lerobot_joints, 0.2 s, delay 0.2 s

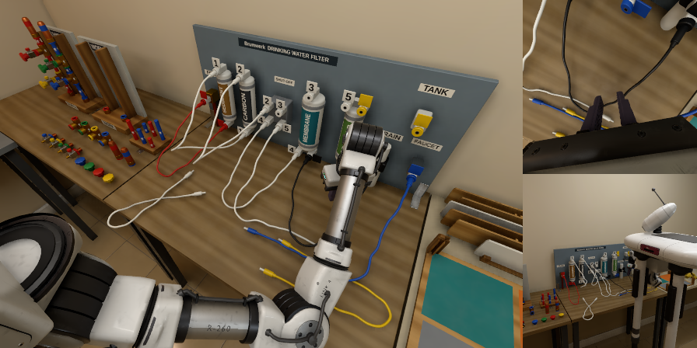R joints 60 60 -51 93 60 -115 -28, 763 -217 135, 14 10 -98, 65 -76 1, 25. Torso joints 670. Base. Camera 294 -296 684, 57 39 -72, 54 -84 -4
{"j1.pos": 60.4, "j2.pos": 59.9, "j3.pos": -51.2, "j4.pos": 92.8, "j5.pos": 59.6, "j6.pos": -115.3, "j7.pos": -27.8, "grip.pos": 23, "t1.pos": 669.8, "forward.pos": 0.0, "left.pos": 0.0, "turn_left.pos": 0.0}

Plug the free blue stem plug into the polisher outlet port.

{"j1.pos": 73.0, "j2.pos": 65.8, "j3.pos": -72.9, "j4.pos": 111.6, "j5.pos": 76.7, "j6.pos": -105.5, "j7.pos": -28.7, "grip.pos": 23, "t1.pos": 670.8, "forward.pos": -0.2, "left.pos": 0.1, "turn_left.pos": 0.0}
